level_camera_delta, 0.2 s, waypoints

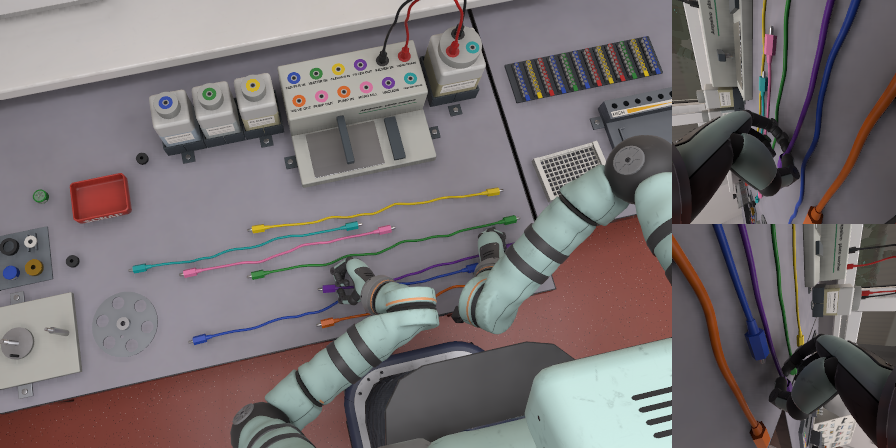R 308 1063 234, 60 79 15, -23 -1 97, 0, tips 15 32 89, 16 47 91, 6 37 54. L 2 1064 163, -58 78 -22, 23 -11 -97, 0, tips 15 -31 90, 19 -45 91, 6 -36 60. Base. Camera 1801, 0 97 26, 100 0 0

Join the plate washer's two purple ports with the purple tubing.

R498483502500500500500t501503499i500497499m500501499 L501482503500500500500t500496497i498504497m500500497 B500500500
